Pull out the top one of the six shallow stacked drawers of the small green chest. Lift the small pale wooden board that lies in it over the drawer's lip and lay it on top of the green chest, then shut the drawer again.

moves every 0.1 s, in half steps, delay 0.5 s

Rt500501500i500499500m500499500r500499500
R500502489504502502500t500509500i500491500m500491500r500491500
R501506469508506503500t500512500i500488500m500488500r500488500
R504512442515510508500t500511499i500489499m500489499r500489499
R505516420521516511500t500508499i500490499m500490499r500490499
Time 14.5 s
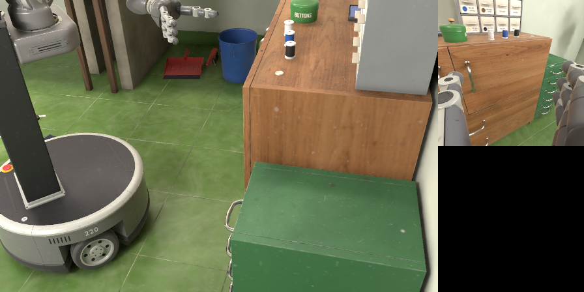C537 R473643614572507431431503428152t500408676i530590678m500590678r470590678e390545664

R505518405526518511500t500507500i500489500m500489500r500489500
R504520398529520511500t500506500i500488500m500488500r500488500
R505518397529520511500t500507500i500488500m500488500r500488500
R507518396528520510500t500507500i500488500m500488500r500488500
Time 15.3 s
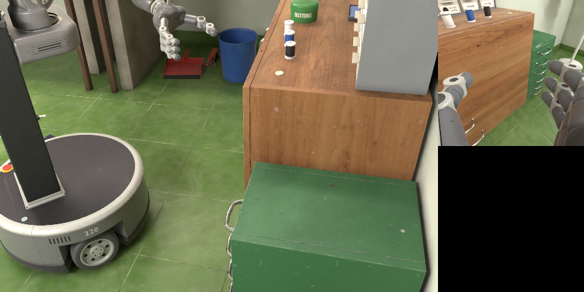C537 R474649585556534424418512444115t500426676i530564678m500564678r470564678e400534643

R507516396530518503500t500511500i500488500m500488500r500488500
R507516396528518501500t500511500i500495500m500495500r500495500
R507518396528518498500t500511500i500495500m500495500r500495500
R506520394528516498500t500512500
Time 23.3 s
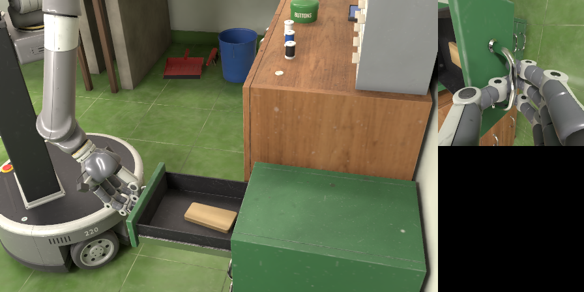C537 R432709473559579484424561521000t500495673i530500676m500511680r470501676e404566526

hold
R496492501t500510495i500494498m500489496r500495498
Rt500499500i500499500m500499500r500499500
R494492503t500499500i500501500m500501500r500501500
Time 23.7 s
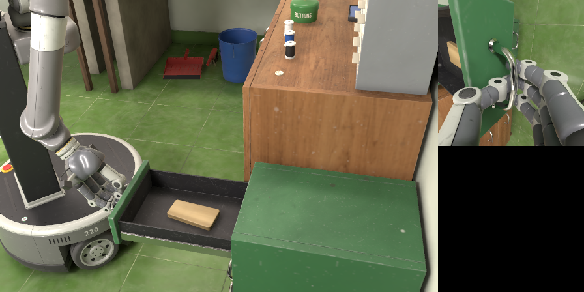C537 R425709475559580485423561520000t500495673i530501676m500511680r470501676e402565524

R494494503t500498499i500502499m500502499r500502499
R494498503t500497499i500502498m500503499r500502498
R494500503t500491501i500510499m500507499r500510499
Rt500482503i500514499m500511499r500518500
R494498503i500519500m500509499r500519500
R487486504t500489502i500513501m500505499r500512501
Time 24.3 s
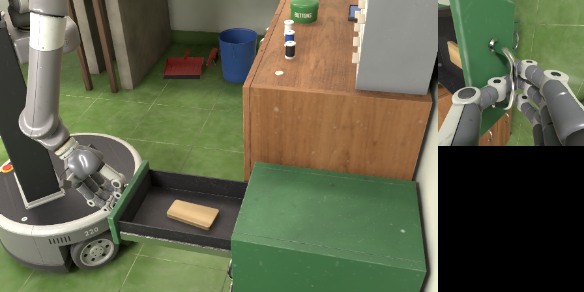C537 R425709475559579485423561520000t500493673i530504678m500513681r470504678e402564524

R479468506i500506502r500504501
R477450502t500491500i500508501m500507499r500507501
R486438497m500507500
R506424489t500493500
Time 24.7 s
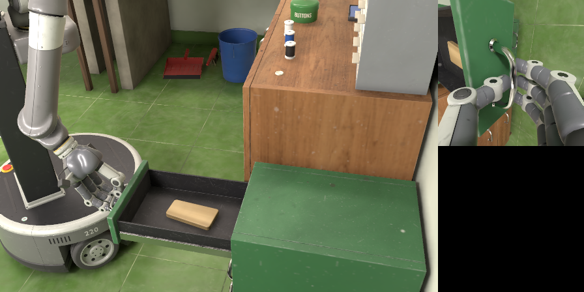C537 R424708475559580485423560520015t500483674i530515676m500521679r470517677e401564524

R519420485t500496500i500503500m500503500r500503500
R527438485t500491500i500508500m500508500r500508500
R527464488
R517484495t500493500
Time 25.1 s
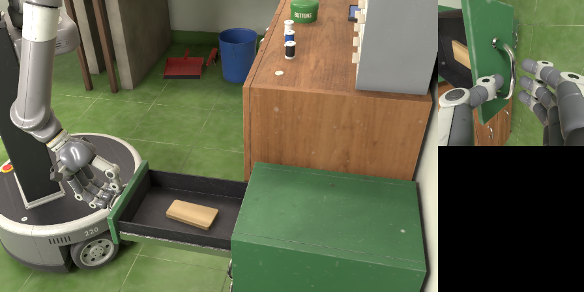C537 R420700476558580484423560520031t500473676i530527678m500527678r470527678e399555528

R506496500500500500500
R500500500
hold
R501498499t500496500i500505500m500505500r500504500
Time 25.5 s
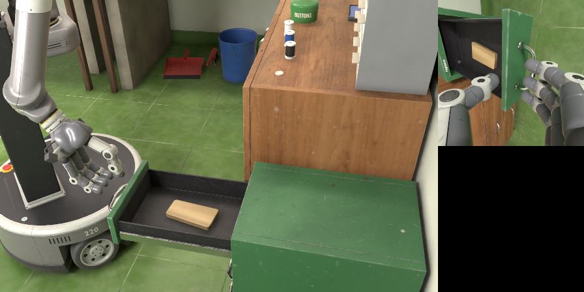C537 R424685473558580485423560520046t500465676i530534678m500534678r470534678e398547535

R510492496504506499500t500488500i500512500m500512500r500512500
R521484494509512498500r500511500
R533478491513520493500
R540474490517526492500t500496500
R541478492520528492500
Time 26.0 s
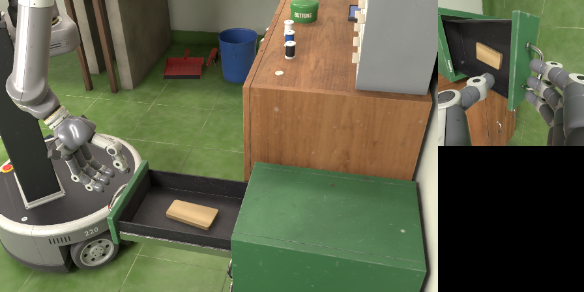C537 R425684473558580485423560520054t500460676i530537678m500538678r470538678e398546535

R540484493522528491500
R537488493522528491500
R531492493520530492500
R531496496520530492500
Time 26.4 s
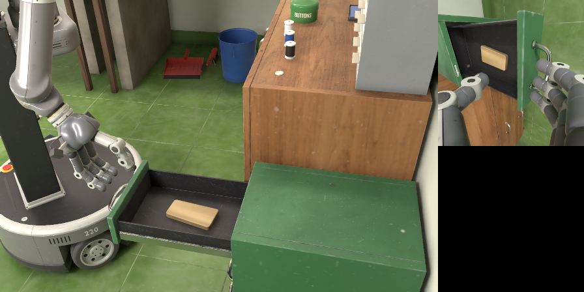C537 R431681471559579484428561534076t500449676i530549678m500549678r470549678e398544538

R528498495523528492500
R528502495523528492500
R527504497522528491500
R527506497520528492500
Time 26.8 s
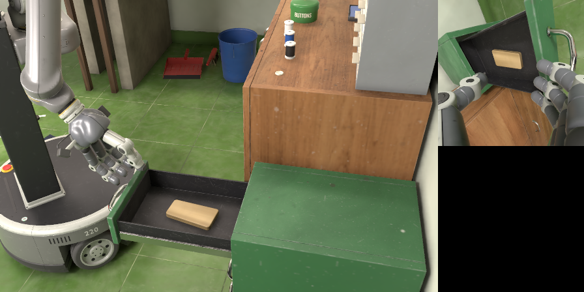C537 R439677469561578484442557559077t500449676i530549678m500549678r470549678e398543538

R524508497521528494500
R524508497523528492500
R524510497523530492500e498508489
R524512497521530494500
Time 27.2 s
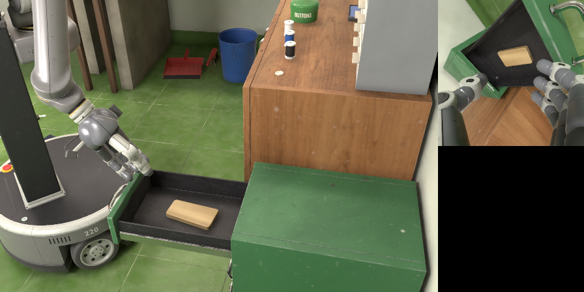C537 R446677468562577484461548579077t500449676i530549678m500549678r470549678e399544538

R524514497521528494500
R526514498521528494500
R526516498521530494500
R527516497520530492500
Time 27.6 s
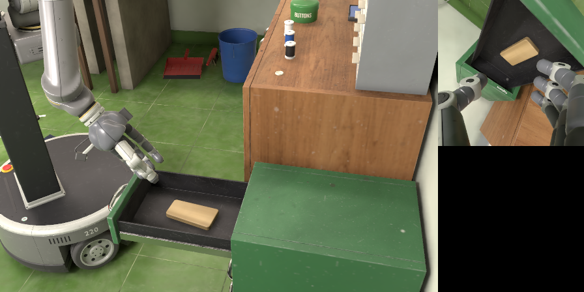C537 R451679467562576483480537591077t500449676i530549678m500549678r470549678e400546536

R527518497520528492500
R526518495521528494500
R528518495520530492500
R531520496519530494500
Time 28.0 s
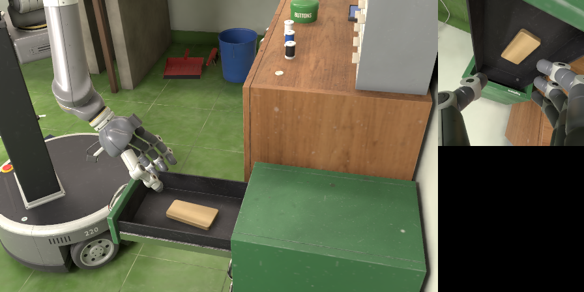C537 R457682466562576482506518598077t500449676i530549678m500549678r470549678e401549534

R531520493519530494500
R534518493517530492500
R533518494516528494500
R527512497512520495500
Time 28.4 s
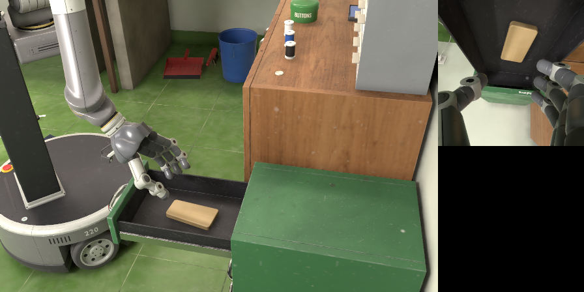C537 R464686465562576480529501596077t500449676i530549678m500549678r470549678e402553532

R517508495507514496500
R509504498
hold
hold
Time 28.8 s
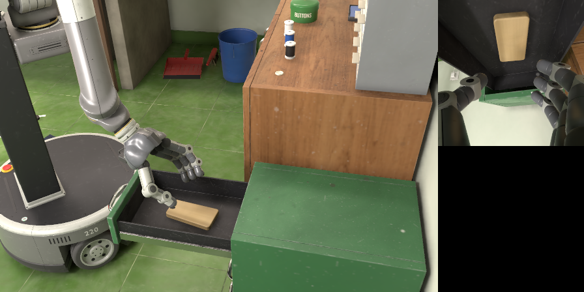C537 R471691464561575477550486585077t500449676i530549678m500549678r470549678e405558530

R500498500
R501502499
R507518499
R511536498500498500500
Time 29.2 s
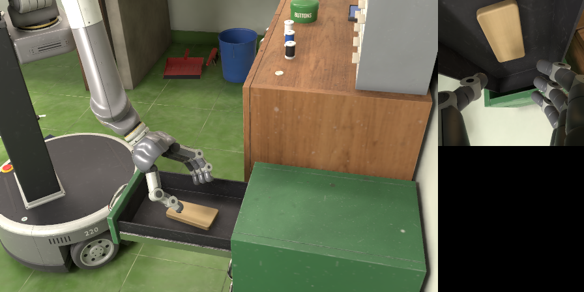C537 R474693463561575475557480580077t500449676i530549678m500549678r470549678e405559530

R517550495
R520556492500498500500
R517548495
R510534496
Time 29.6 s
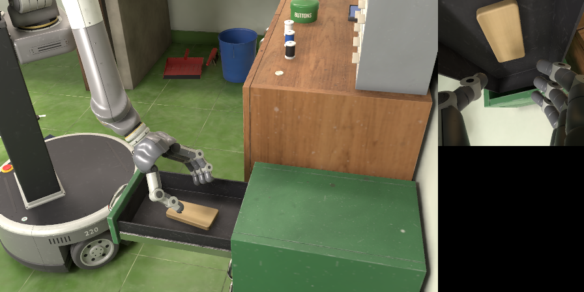C537 R475694463561575475557480580077t500449676i530549678m500549678r470549678e406561530

R507522496
R507516496
R503510500
hold
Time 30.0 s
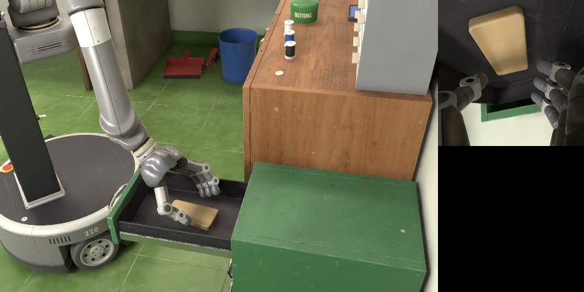C537 R479706462561576476556480581077t500449676i530549678m500549678r470549678e409572526

hold
R499506499t500508500i500492500m500492500r500492500
R497504497506500497500t500512500i500488500m500488500r500488500
R497504497507500496500t500512500i500488500m500488500r500488500
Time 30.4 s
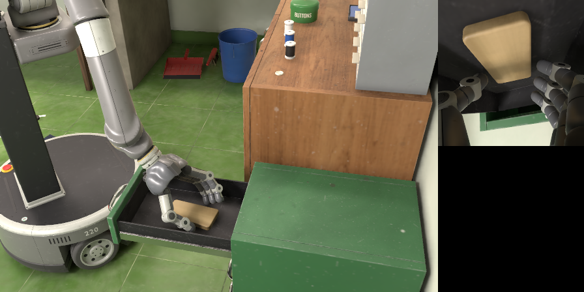C537 R480709461561575475556481581077t500449675i530549678m500549678r470549678e411575526

R499506499506498497500t500507500i500494500m500495500r500495500
R499506499506498497500t500508499m500497499r500497499
R497506497t500518496i500490498m500493498r500493498
R497506500504500499500t500526492i500485497m500488497r500488497
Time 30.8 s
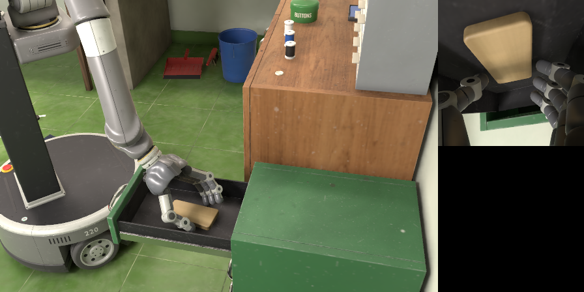C537 R480709460561575476556480581067t500453675i530544678m500543678r470543678e410575525

Rt500523493i500484497
Rt500525493i500474495m500488498r500488498
R500502500t500521495i500471495
R501502501t500518496i500472495m500495500r500495500
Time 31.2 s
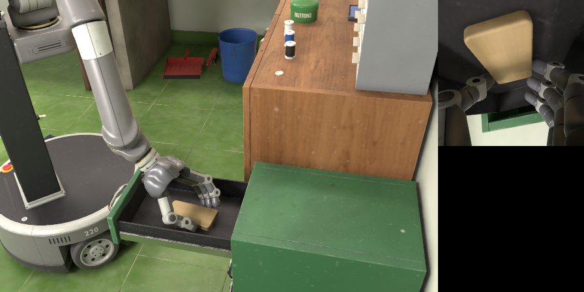C537 R479709459563575478555477580051t500462675i530541678m500536677r470536677e409576524

R503500503t500514497i500477497m500500501r500501501
R503490503t500508498i500480497m500504501r500505501
R503480503t500504499i500482498m500507502r500507502
R500466500t500502500i500484498m500508502r500507502
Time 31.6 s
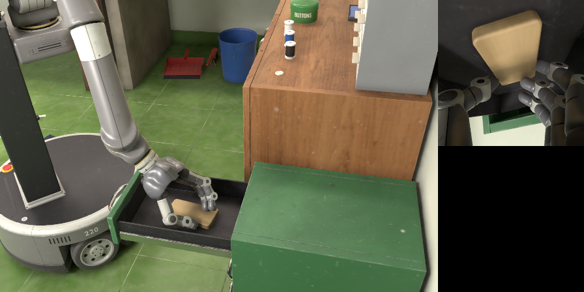C537 R479709459563575479555476580031t500469674i530546678m500523675r470522675e408577523

R500458500t500501500i500486498r500506501
R499462501t500501500m500504501r500504501
R500472500t500503499m500502500
R500486500t500506499i500485498m500499500r500499500
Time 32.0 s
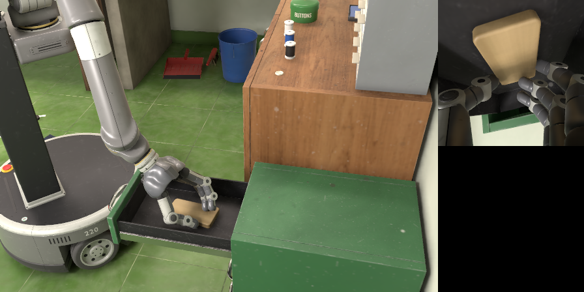C537 R480707460563575480555476580034t500467675i530546679m500525676r470525676e408575524

Rt500512497i500484497m500497499r500497499
Rt500515496i500484497m500496499r500496499
hold
R499496499t500513497i500485498
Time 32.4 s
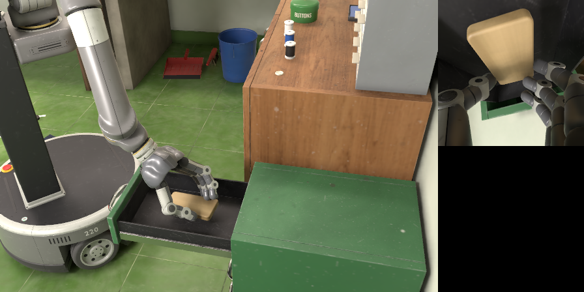C537 R479700460563575479555476580045t500462676i530542678m500531678r470531677e407569526

R499480499t500511498i500486498e490484501
R500458500500502500500t500509498i500486498m500501500r500501500
R504430502500504500500t500508498
R514414501500506500500t500507499i500487498
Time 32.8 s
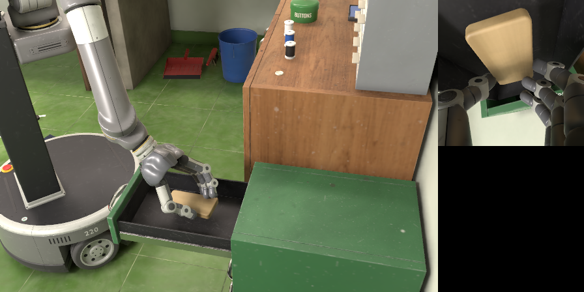C537 R480699460563575480555476580041t500464676i530542678m500528677r470527677e407568526

R538418494500508500500
R564434490501508501500i500485498
R588462486501508501500i500485497r500501500
R600486484500506500500
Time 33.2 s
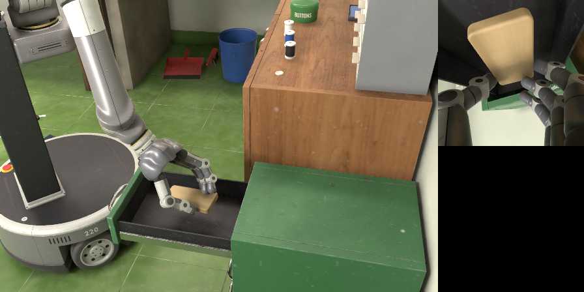C537 R480690460563575478556476579041t500464676i530542679m500528677r470528677e405561528

R603500481499506499500i500488498m500501500
R604502480499508499500
R604502483500508500500i500487498
R604502483499508499500
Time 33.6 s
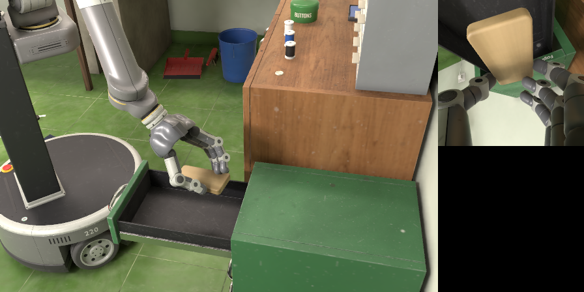C537 R493676457561575475561475575042t500463676i530542679m500528677r470528677e411558536

R590504485499506499500t500509498i500486497
R575504487499506499500
R563508488
R546522493499502499500
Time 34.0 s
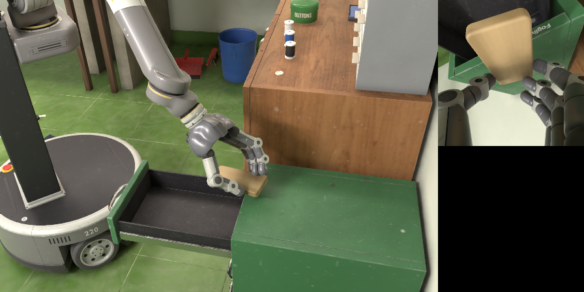C537 R516676453560576473565475572043t500463676i530541679m500529677r470529677e424573541

R527532494499502499500
R511528498
R503520500
hold
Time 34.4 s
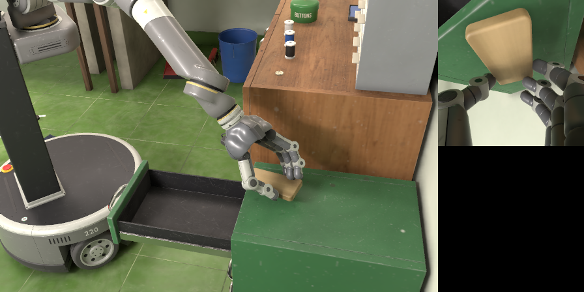C537 R533677450558575470567476570043t500463676i530541679m500529677r470529677e431594541

R500504500t500510498i500485498m500499500r500499500
hold
hold
Rt500506498i500490498
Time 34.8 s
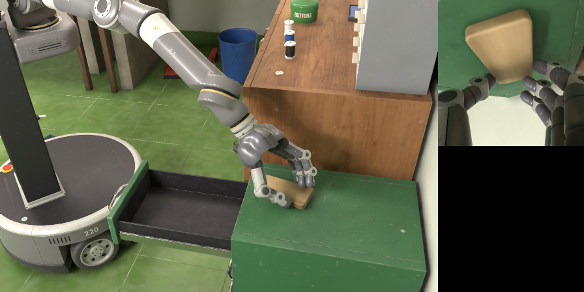C537 R537683449558575469568476569043t500463676i530541679m500529677r470529677e430604540

R500502500t500501500i500498500
R500500500t500499500i500501500m500502500r500502500
Rt500497500i500502500m500503500r500503500
R499498499t500496500i500503500m500505500r500505500
Rt500494500i500504499m500508500r500508500
R500498500t500491500i500506499m500511501r500512501
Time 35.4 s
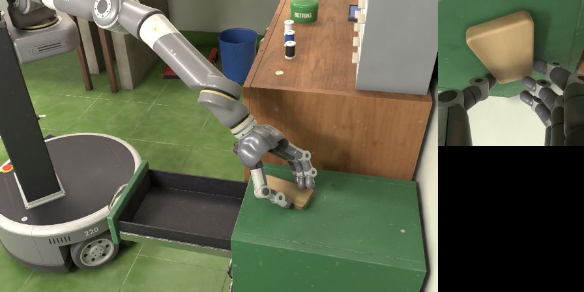C537 R537683449558575469568476569042t500463676i530542679m500528677r470528677e430605540

Rt500492500i500503499m500510501r500510501
Rt500493500i500499500m500507501r500507501
Rt500494500i500495500
R497498500t500491500i500499500m500506500r500506500
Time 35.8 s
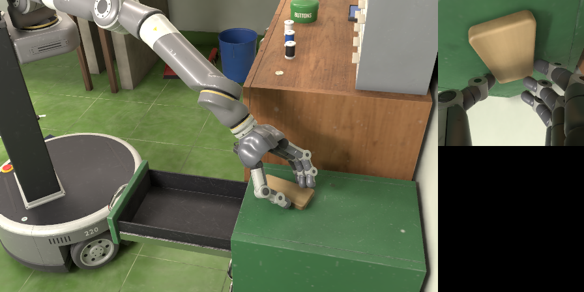C537 R537683449558575469568476569048t500461676i530545679m500532677r470532677e430604540

R493482501t500489500i500502500m500507500r500507500
R486464505
R471454510501498501500t500498500m500503500r500503500
R454460512503496503500t500505500i500495500m500495500r500495500
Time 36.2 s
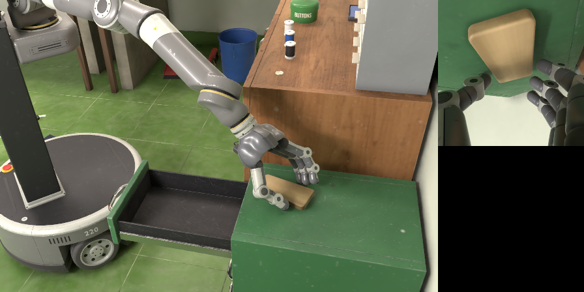C537 R537682449559575469568476569065t500454676i530548678m500542678r470542678e430604540

R433476510503490506500t500512500i500488500m500488500r500488500
R418492508504484507500t500512500i500488500m500488500r500488500e465422486
R408500509504482507500t500512500i500488500m500488500r500488500e456426476
R400502513501480507500t500512500i500488500m500488500r500488500
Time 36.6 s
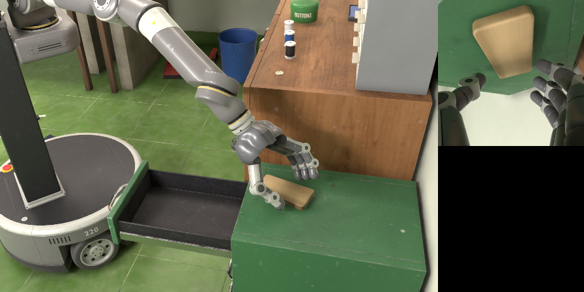C537 R535678450559575469568476569080t500445676i530548678m500548678r470548678e431597541

R399502517500478506500t500512500i500487500m500488500r500488500
R395502519498476507500t500512500i500494500m500495500r500495500
R395502519498474507500t500511500i500495500m500495500r500495500
R395502519497474506500t500503499i500497499
